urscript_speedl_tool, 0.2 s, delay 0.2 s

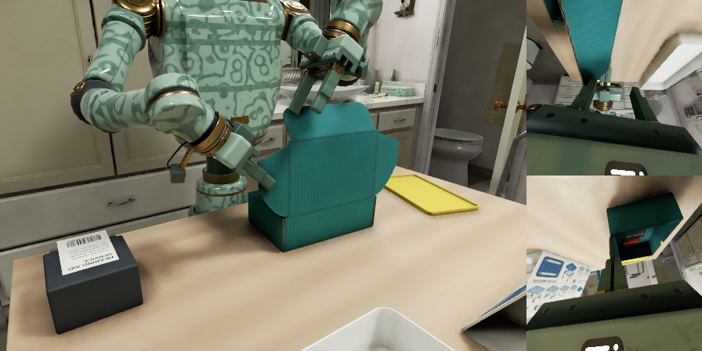R 5 214 588, 64 69 33, -47 2 88, 2. L 76 86 621, -45 81 -39, 46 -17 -87, 59. Base. Camera 372, 0 33 94, 100 0 0

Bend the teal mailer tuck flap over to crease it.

speedl(in_tool([0.000, 0.000, 0.000, 0.00, 0.00, 0.00]), a=5) # right
rq_move(255) # right
speedl(in_tool([0.058, -0.022, 0.081, 0.26, -0.01, -0.18]), a=5) # left
rq_move(116) # left
set_base([0.000, 0.000, 0.00])
